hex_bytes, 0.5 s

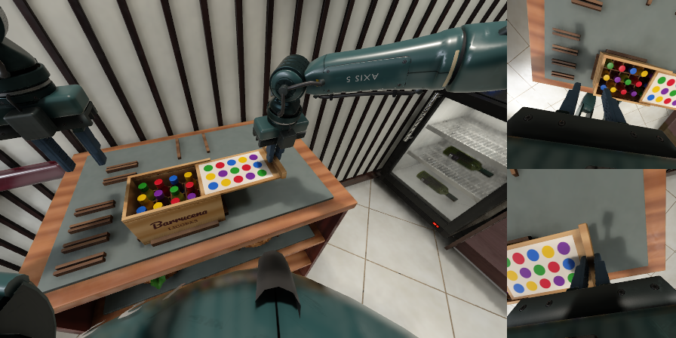R 53 330 377, -6 99 16, 94 0 34, 12. L -305 232 254, 0 100 0, 94 0 34, 40. Base. Head 5 45. Camera 467, 0 71 71, 100 0 0

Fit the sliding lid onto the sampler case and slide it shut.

802361810800800800FFF800800800800800800A38800800800800800
